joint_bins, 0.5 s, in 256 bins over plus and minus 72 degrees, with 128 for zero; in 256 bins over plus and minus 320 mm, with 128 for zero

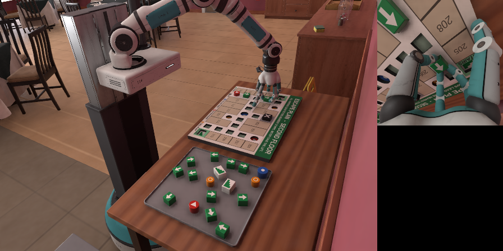R joints -47 61 75 0 44 44, 493 471 34, 0 0 -100, 100 7 0, 29, tips 0 -22 146, 89 -29 145, 14 18 146, -14 19 145, -97 -31 142. Torso joints 746. Base. Camera 956 -676 689, -55 63 -55, 78 61 -9

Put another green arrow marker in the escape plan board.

128 127 128 128 129 128 57 128 122 131 128 128 128 130 133 130 127 132 129 129 128 129 128 128 128 128
